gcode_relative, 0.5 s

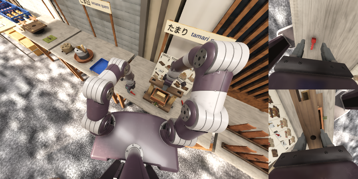R 397 -191 261, 0 0 -100, -90 43 0, 48. L 440 100 59, 0 -1 -100, 86 -50 0, 56. Base. Camera 7 8 870, 48 6 -88, 13 -99 0

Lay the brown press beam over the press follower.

T1 G91 G1 X-0.7 Y-1.1 Z-20.9 A0.0 B0.0 C0.0 S37.6
